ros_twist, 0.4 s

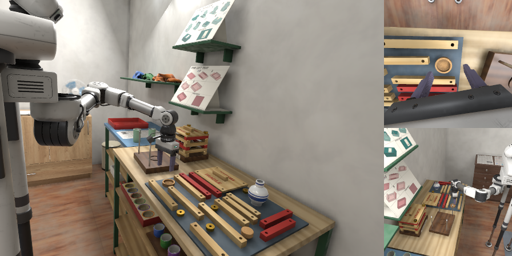R 653 43 101, -1 0 -100, -24 97 1, 72. Base. Camera 216 -773 490, 56 80 -21, 83 -55 9

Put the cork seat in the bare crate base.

twist: {linear: {x: 0.023, y: -0.021, z: -0.059}, angular: {x: -0.02, y: 0.00, z: 0.02}}
gripper: {position: 0.072}
cmd_vel: {linear: {x: 0.000, y: 0.000}, angular: {z: 0.000}}
